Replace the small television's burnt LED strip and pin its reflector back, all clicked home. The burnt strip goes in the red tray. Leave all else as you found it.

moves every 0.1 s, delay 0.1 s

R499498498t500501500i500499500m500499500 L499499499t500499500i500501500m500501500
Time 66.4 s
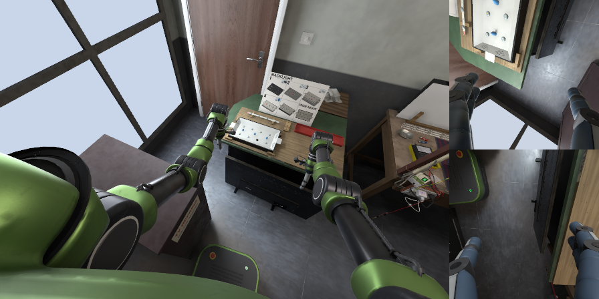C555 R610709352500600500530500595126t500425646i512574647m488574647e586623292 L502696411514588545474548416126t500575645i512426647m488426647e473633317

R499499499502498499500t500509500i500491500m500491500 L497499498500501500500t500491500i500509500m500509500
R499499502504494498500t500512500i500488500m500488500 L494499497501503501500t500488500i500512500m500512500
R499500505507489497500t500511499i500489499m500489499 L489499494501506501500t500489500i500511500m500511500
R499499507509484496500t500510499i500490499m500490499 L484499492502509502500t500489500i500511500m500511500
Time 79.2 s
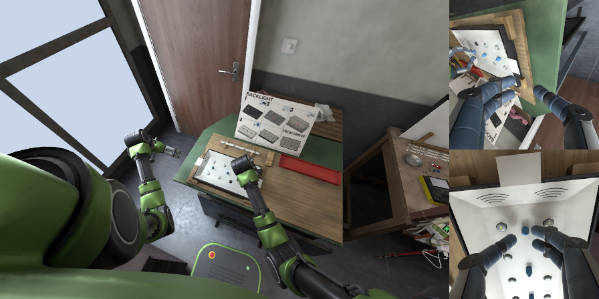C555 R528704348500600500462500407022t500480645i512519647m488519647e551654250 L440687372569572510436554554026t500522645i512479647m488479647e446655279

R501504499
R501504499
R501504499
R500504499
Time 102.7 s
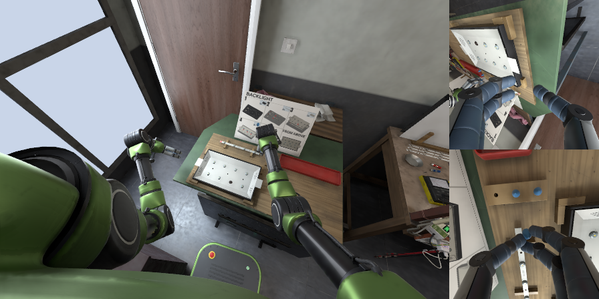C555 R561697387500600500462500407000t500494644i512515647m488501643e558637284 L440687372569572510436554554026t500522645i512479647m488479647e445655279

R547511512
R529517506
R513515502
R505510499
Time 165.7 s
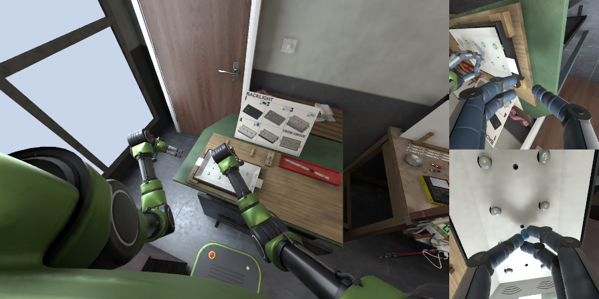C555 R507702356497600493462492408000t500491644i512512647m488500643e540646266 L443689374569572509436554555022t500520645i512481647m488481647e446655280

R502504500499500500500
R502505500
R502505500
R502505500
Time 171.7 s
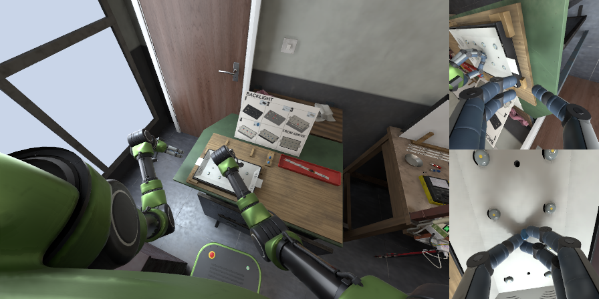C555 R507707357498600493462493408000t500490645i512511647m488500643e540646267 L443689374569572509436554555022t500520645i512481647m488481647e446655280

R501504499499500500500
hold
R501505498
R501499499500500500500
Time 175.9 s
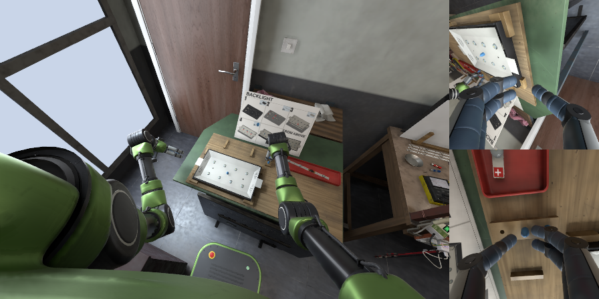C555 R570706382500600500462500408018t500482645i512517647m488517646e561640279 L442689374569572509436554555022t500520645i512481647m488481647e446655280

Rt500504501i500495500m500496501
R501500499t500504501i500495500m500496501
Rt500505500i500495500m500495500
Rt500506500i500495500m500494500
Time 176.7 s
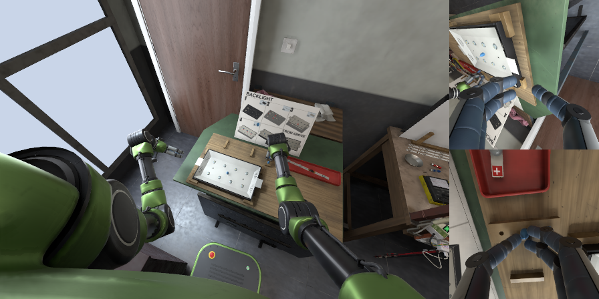C555 R570707382500600500462500408004t500488646i512513647m488506646e561640279 L442689374569572509436554555022t500520645i512481647m488481647e446655280

Rt500515493i500486495m500492496
Rt500515493i500485494m500492496
Rt500513494i500484494
hold
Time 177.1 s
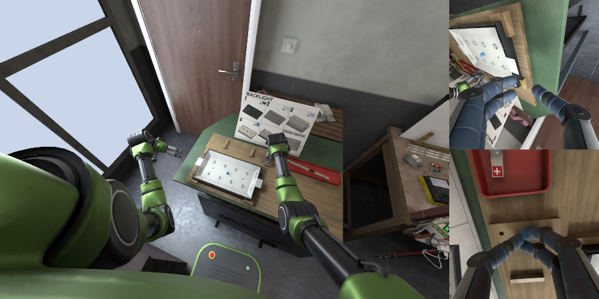C555 R570707382500600500462500408000t500491644i512512647m488500643e561640279 L442689374569572509436554555022t500520645i512481647m488481647e446655280

Ri500485494
R500495498t500512495
R500490498
R500482499i500483493
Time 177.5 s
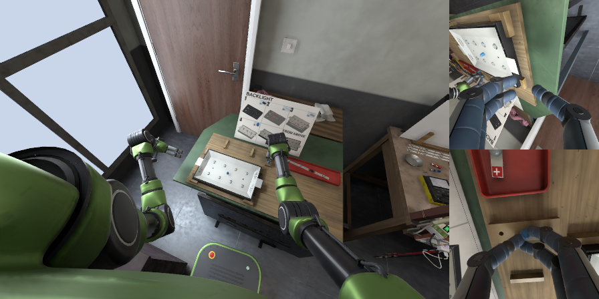C555 R570706382500600500462500408000t500492644i512513647m488500643e561641279 L442689374569572509436554555022t500520645i512481647m488481647e446655280

R498477499
R485475496
R468477492
R451483488499500501500
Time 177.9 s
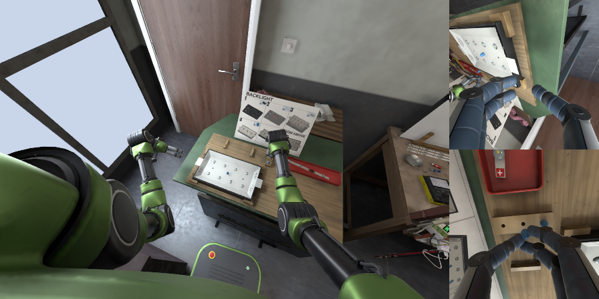C555 R564698381500600500462500408000t500492644i512513647m488500643e559642278 L442689374569572509436554555022t500520645i512481647m488481647e445655280

R441491486498500501500
R435496485
R433498485498500501500
R432499484498500501500
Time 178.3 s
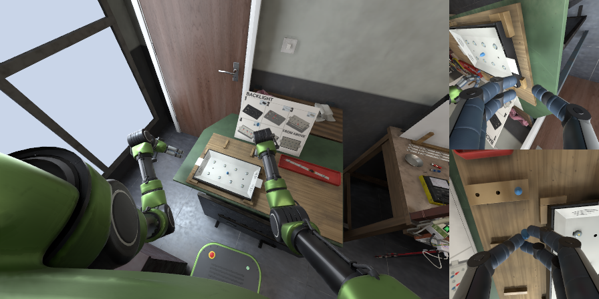C555 R544697376499600498462498408000t500492644i512513647m488500643e553643276 L442689374569572509436554555022t500520645i512481647m488481647e446655280

R432499484498500501500
R432499484498500501500
R432499485498500501500
R432499485498500501500
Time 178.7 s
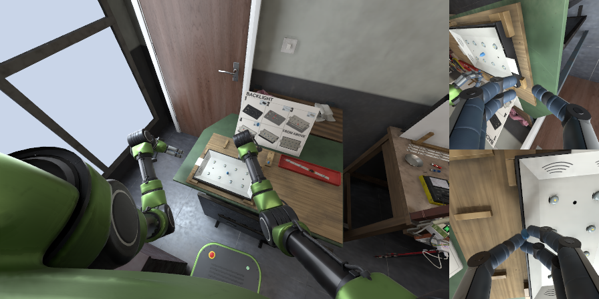C555 R525697373499600497462496408000t500492644i512513647m488500643e544642275 L442689374569572509436554555022t500520645i512481647m488481647e446655280

R432499484498500501500t500510495i500482492
R432499484
R433499484498500501500
R436501485
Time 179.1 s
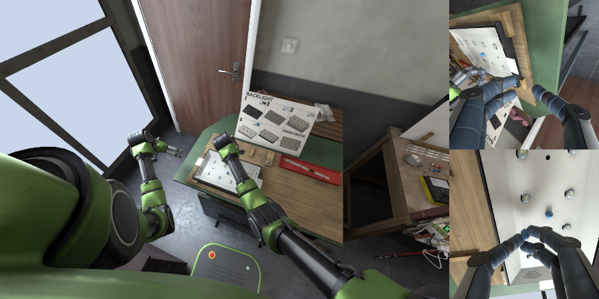C555 R500697368498600494462494408000t500492644i512512647m488500643e535638276 L443689374569572509436554555022t500520645i512481647m488481647e446655280

R441503486498500501500
R457510489
R474516493
R489515496
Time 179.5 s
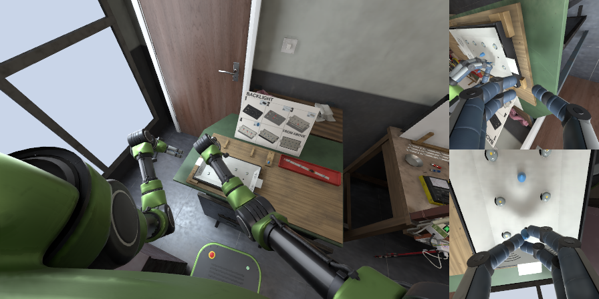C555 R487701365498600493462492408000t500492644i512512647m488500643e527633279 L443689374569572509436554555022t500520645i512481647m488481647e446655280

hold
hold
hold
hold
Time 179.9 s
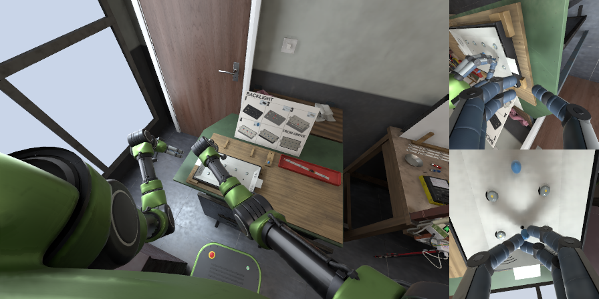C555 R486702365497600493462492408000t500492644i512512647m488500643e526633279 L443689374569572509436554555022t500520645i512481647m488481647e446655280

hold
R501501499500500501500
R502503500499500501500
R502505500498500501500
R502505500497500501500
R502505500t500510496i500481491
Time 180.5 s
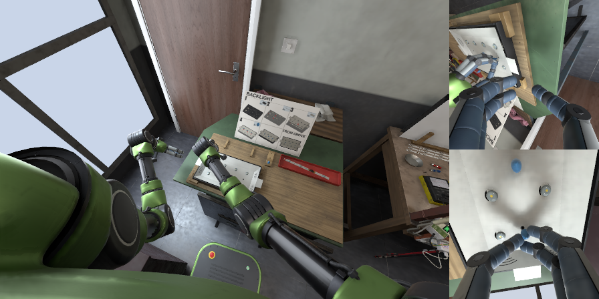C555 R486704365496600491462490408000t500492644i512512647m488500643e526632280 L443689374569572509436554555022t500520645i512481647m488481647e446655280

R501505500
R501505499
R501505498
R501505498502500500500
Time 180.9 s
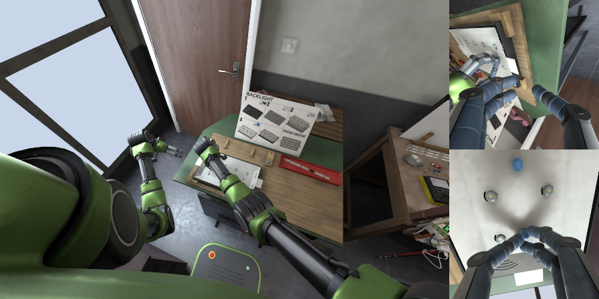C555 R487705365496599490462489408000t500491645i512512647m488500643e526630282 L443689374569572509436554555022t500520645i512481647m488481647e446655280

R501506498503500499500
R500507498506500498500
R500507497508500497500i500483493
hold
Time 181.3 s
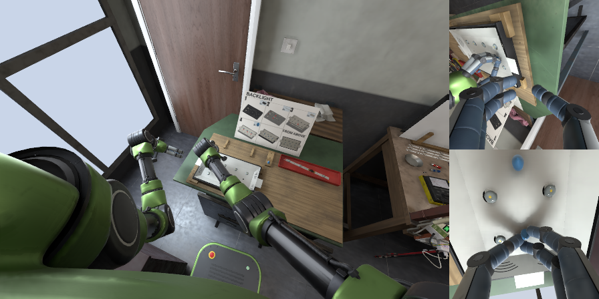C555 R486707365497600493462493408000t500491645i512512647m488500643e526632280 L443689374569572509436554555022t500520645i512481647m488481647e446655280

hold
R501504499502500499500
hold
hold
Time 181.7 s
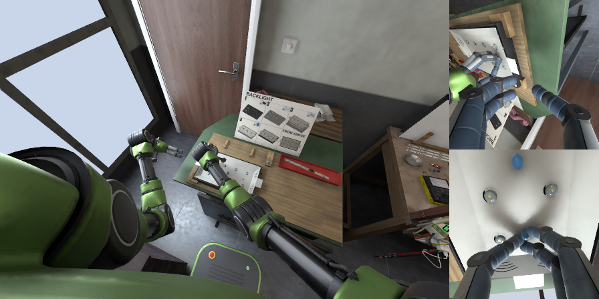C555 R486707365499600498462498408000t500491645i512512647m488500643e526633279 L443689374569572509436554555022t500520645i512481647m488481647e446655280

hold
R501502499t500509497i500484494m500498499
R501500499t500504499i500493498m500499500
Rt500499500i500501500m500501500
Rt500498500i500502500m500502500
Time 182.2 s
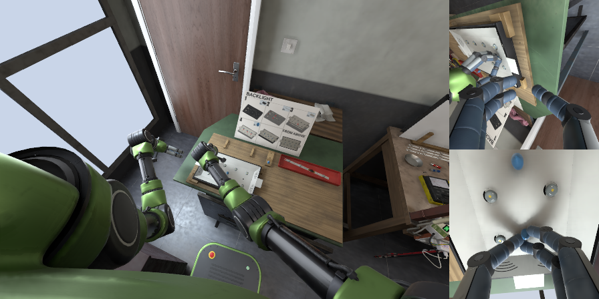C555 R486707365499600498462498408000t500491645i512513647m488501644e526633279 L443689374569572509436554555022t500520645i512481647m488481647e446655280

R501500498t500497500i500502500m500503500
R501498498t500496500i500503500m500504500
R501489498t500491500i500508500m500513501
R503480499t500489500i500508499m500513502
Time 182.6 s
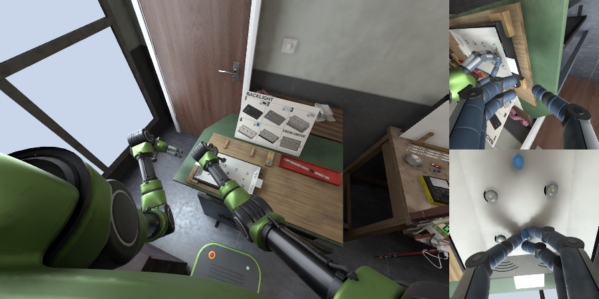C555 R487707365499600498462498408006t500487645i512516647m488504644e526634278 L443689374569572509436554555022t500520645i512481647m488481647e446655280

R513475500t500494501i500503500m500512503
R527478501i500499500m500507502
R546485503
R560492505
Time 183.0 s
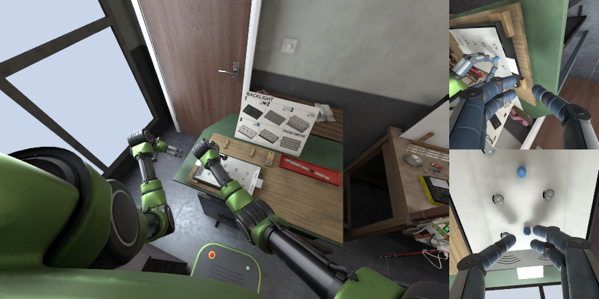C555 R491700365499600499462498408022t500479646i512520647m488517646e531637275 L443689374569572509436554555022t500520645i512481647m488481647e446655280

R570497506m500501500
R574499506
R576499506501500500500
R576499506
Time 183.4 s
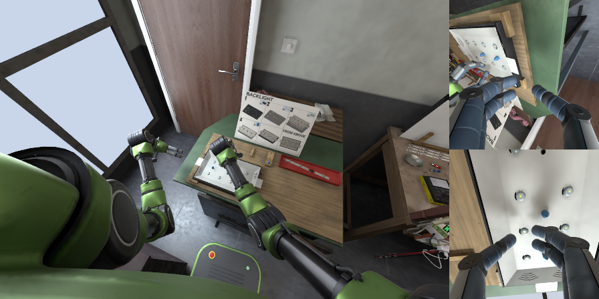C555 R512699368499600498462498408022t500480646i512519646m488518646e541643272 L443689374569572509436554555022t500520645i512481647m488481647e446655280

R576498507
R576499507501500499500
R576499506
R575499507
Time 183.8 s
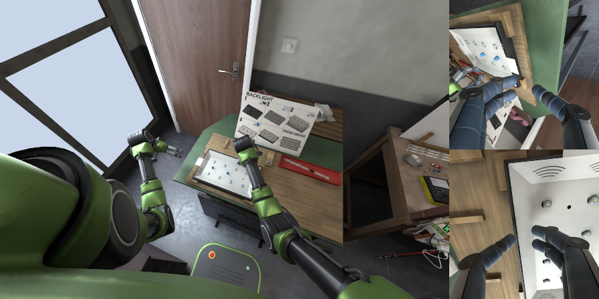C555 R539699370499600499462499408022t500480646i512519646m488519646e550646270 L442689374569572509436554555022t500520645i512481647m488481647e446655280

R574499506501500499500
R570500506
R556504504
R540509503
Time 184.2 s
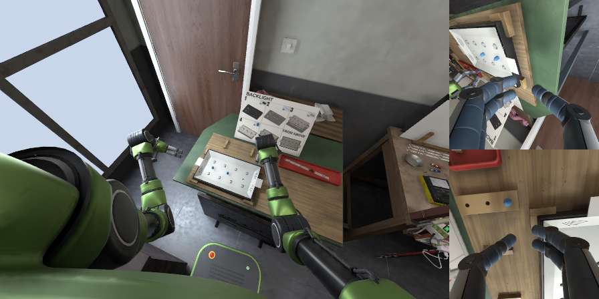C555 R561699373500600500462500407022t500480646i512519646m488519646e558646270 L442689374569572509436554555022t500520645i512481647m488481647e446655280

R522508501
hold
hold
hold
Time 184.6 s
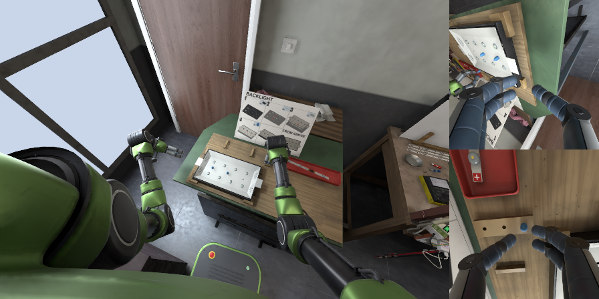C555 R566701373500600500462500407022t500480646i512519646m488519646e560646270 L442689374569572509436554555022t500520645i512481647m488481647e446655280

hold
R501507499
R501514499
R501517499
R500514499t500505499i500496500m500496500
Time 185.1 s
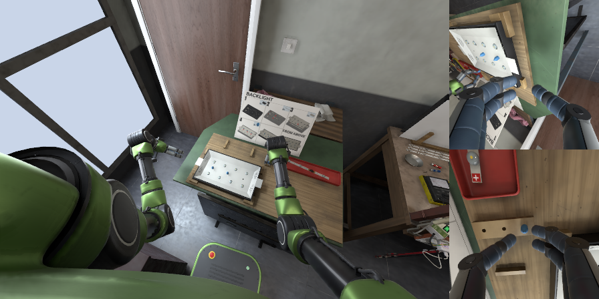C555 R566704373500600500462500407022t500480646i512519646m488519646e560646270 L442689374569572509436554555022t500520645i512481647m488481647e446655280

R500509499t500506499i500495500
Rt500506500i500495500m500496500
Rt500504500i500495500m500496500
Rt500504500i500495500m500496500
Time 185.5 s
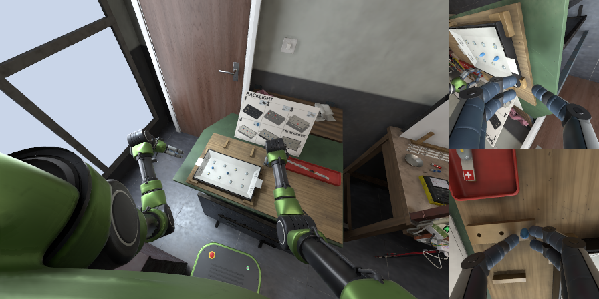C555 R566707373500600500462500408012t500486645i512515647m488515646e560646270 L442689374569572509436554555022t500520645i512481647m488481647e446655280

R501500498t500505500i500495500m500496500
Rt500499500i500499500m500495500
Rt500499500m500495500
Ri500500499m500495500
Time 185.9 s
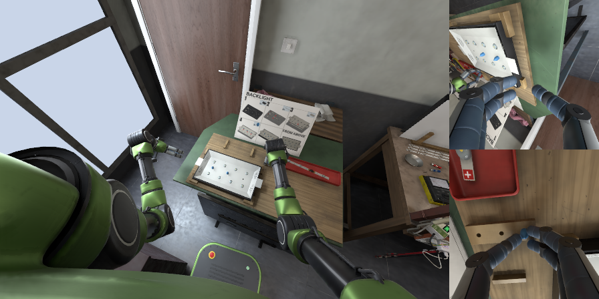C555 R566707373500600500462500408007t500487646i512512647m488509647e560646270 L442689374569572509436554555022t500520645i512481647m488481647e446655280

Rm500495500
Rt500506498i500495499m500498499
Rt500511495i500491497m500495497
Rt500515493i500487495m500492495
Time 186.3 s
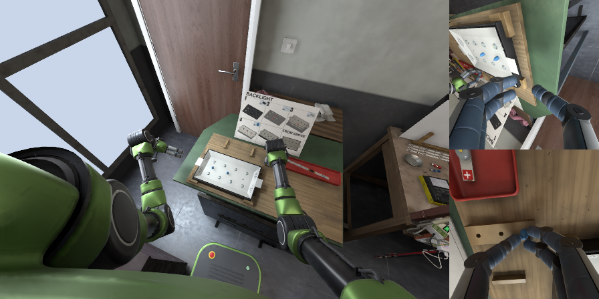C555 R566707373500600500462500408002t500489645i512512647m488504645e560646270 L442689374569572509436554555022t500520645i512481647m488481647e446655280

Rt500512494
Rt500510496i500485494
hold
R500494499m500497499
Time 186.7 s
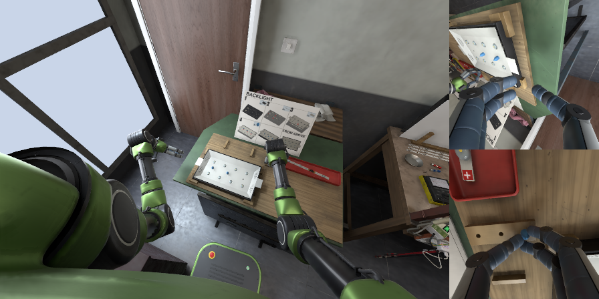C555 R566707373500600500462500408000t500491644i512512647m488500643e560646270 L442689374569572509436554555022t500520645i512481647m488481647e446655280

R500489499
R500480499
R497474497
R483474487499500501500
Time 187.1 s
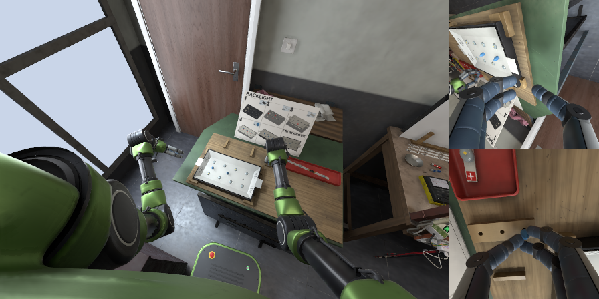C555 R566703373500600500462500407000t500491644i512512647m488500643e560646270 L442689374569572509436554555022t500520645i512481647m488481647e446655280

R466478476
R451486466497500501500
R444492461497500501500
R440497458496500502500
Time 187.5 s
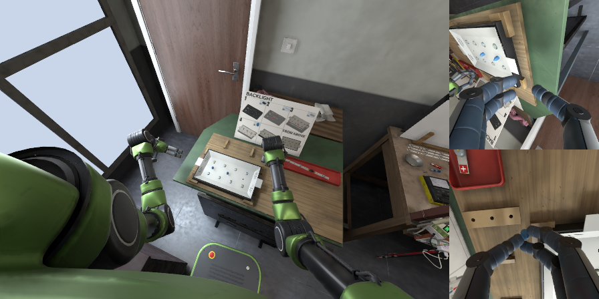C555 R556697366499600499462499408000t500491644i512512647m488500643e556650263 L442689374569572509436554555022t500520645i512481647m488481647e446655280

R440499457496500502500i500484493
R441501458496500502500
R446503462
R460511471497500501500
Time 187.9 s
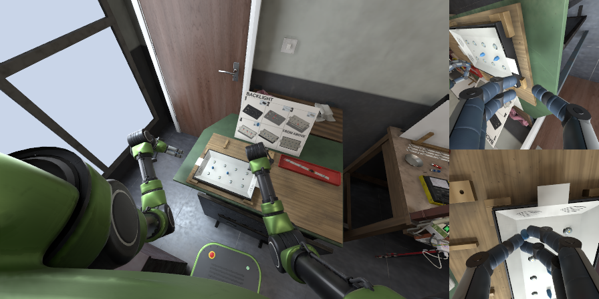C555 R537697353498600495462495408000t500491644i512512647m488500643e551652256 L442689374569572509436554555022t500520645i512481647m488481647e446655280

R475517481
R488516490
hold
R499504498500500501500
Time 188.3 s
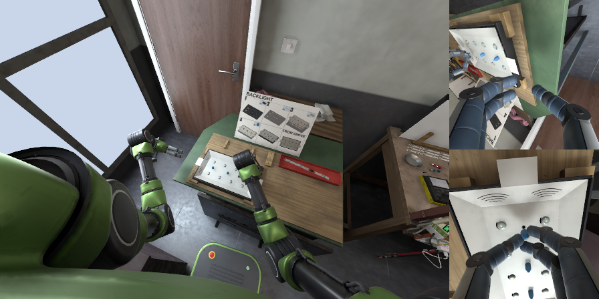C555 R528701348497600493462493408000t500491644i512512647m488500643e550653254 L443689374569572509436554555022t500520645i512481647m488481647e446655280

hold
hold
Rt500509497i500483493
hold
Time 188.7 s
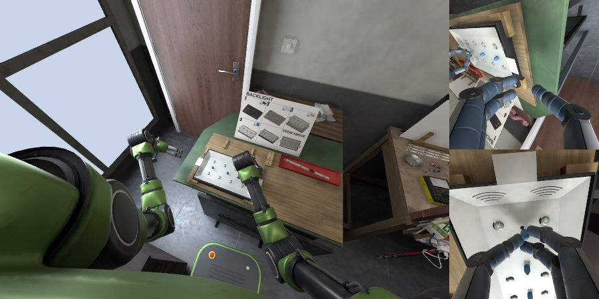C555 R528702347497600493462492408000t500491644i512512647m488500643e550653253 L442689374569572509436554555022t500520645i512481647m488481647e446655280

R501501499499500500500
R501503500498500501500
R501505500
R502505500498500501500
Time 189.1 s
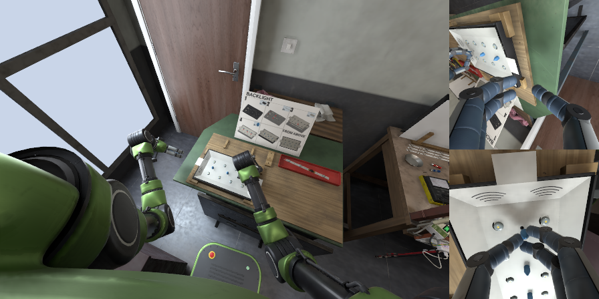C555 R528703348496600492462491408000t500490645i512512647m488500643e550653254 L442689374569572509436554555022t500520645i512481647m488481647e446655280

R502506500
R501506500499500501500
R501506499
R500505499
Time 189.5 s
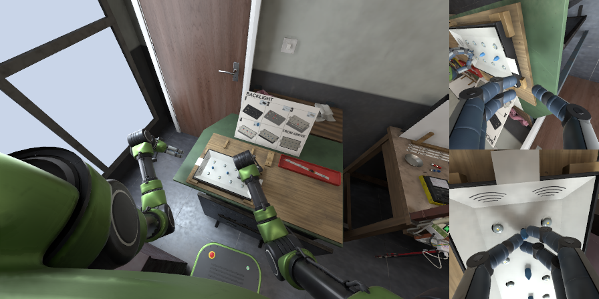C555 R528705348495599490462489408000t500490645i512512647m488500643e550653255 L442689374569572509436554555022t500520645i512481647m488481647e446655280

R501506498501500500500
R500506498503500499500
R500507498506500498500
R500507497508500497500i500483492
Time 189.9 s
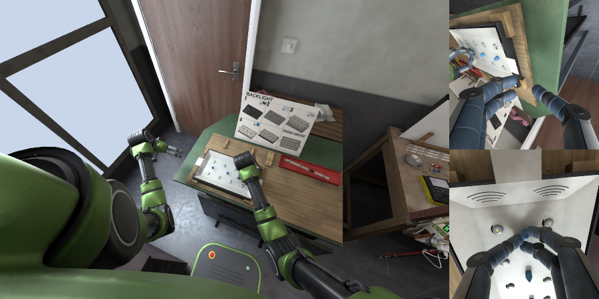C555 R528706348496600492462491408000t500491645i512512647m488500643e550653254 L442689374569572509436554555022t500520645i512481647m488481647e446655280

hold
R500504498504500498500
hold
hold
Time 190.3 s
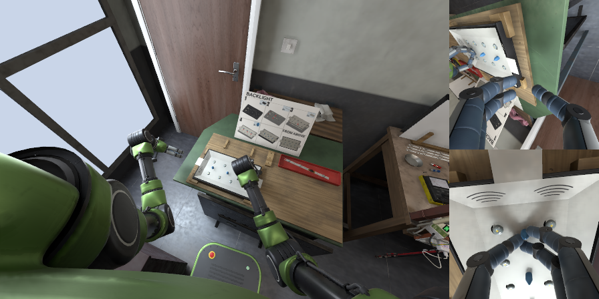C555 R528707348499600498462498407000t500491645i512512646m488500643e551654252 L442689374569572509436554555022t500520645i512481647m488481647e446655280

hold
R501502499t500507497i500488495
R501500499t500502499i500496498m500499499
Rt500499500i500501500m500501500
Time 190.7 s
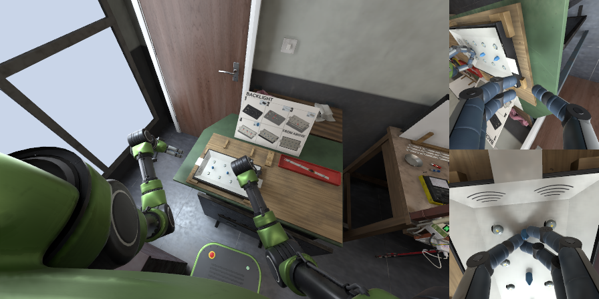C555 R528707348499600498462498407000t500491644i512512646m488500643e551654251 L442689374569572509436554555022t500520645i512481647m488481647e446655280

Rt500498500i500502500m500502500
Rt500496500i500502500m500504500
R501498498t500495500i500503500m500505500
R501490498t500485501i500512500m500518502
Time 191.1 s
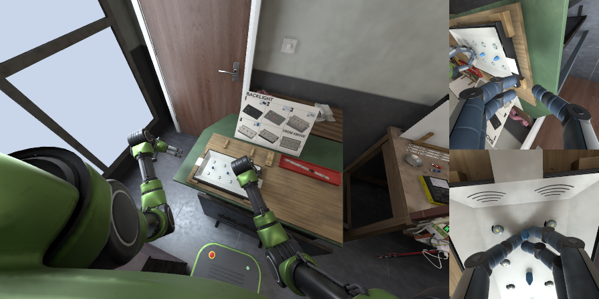C555 R528707348499600498462498407008t500486644i512516646m488505643e551654251 L442689374569572509436554555022t500520645i512481647m488481647e446655280

R501481498t500485501i500513500m500518503
R503474496t500492500i500506500m500515502
R506470492t500498500m500508501
R514468484m500504501
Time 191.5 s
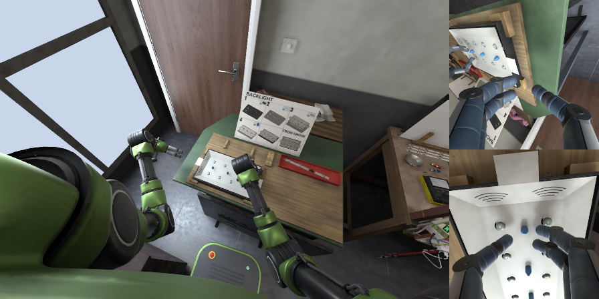C555 R529699347499600498462498408031t500475645i512524646m488522646e551654250 L442689374569572509436554555022t500520645i512481647m488481647e446655280

R520467477501500500500
R525466471501500499500
R526466469
R523471473501500499500
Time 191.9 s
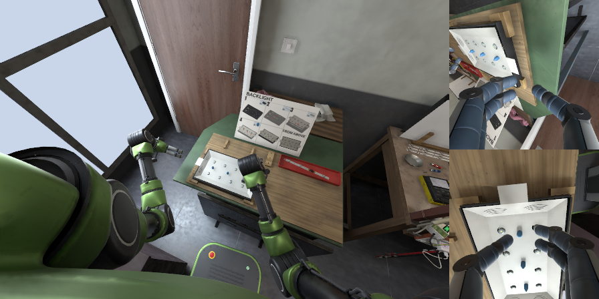C555 R536688338499600500462499407032t500475645i512524646m488523647e554656244 L442689374569572509436554555022t500520645i512481647m488481647e446655280

R519477478
R512486486
R506492492
hold
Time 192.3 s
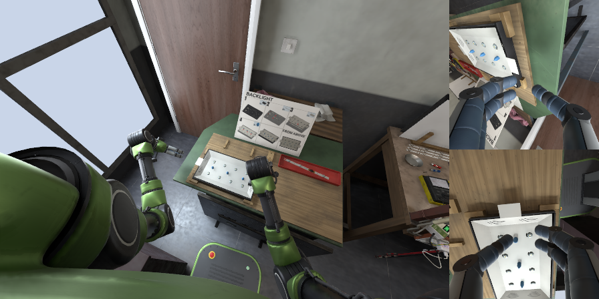C555 R540684334500600500462500407032t500475645i512524646m488523647e556657239 L442689374569572509436554555022t500520645i512481647m488481647e446655280

hold
hold
hold
hold
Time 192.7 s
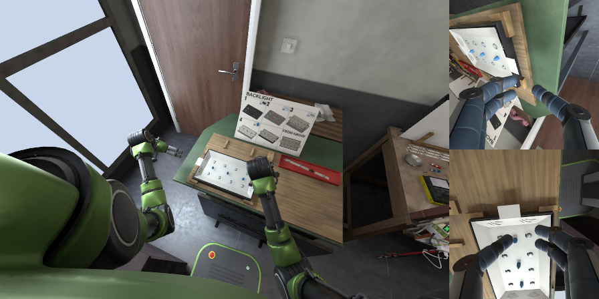C555 R540684334500600500462500407032t500475645i512524646m488523647e556657239 L442689374569572509436554555022t500520645i512481647m488481647e446655280

hold
hold
hold
hold
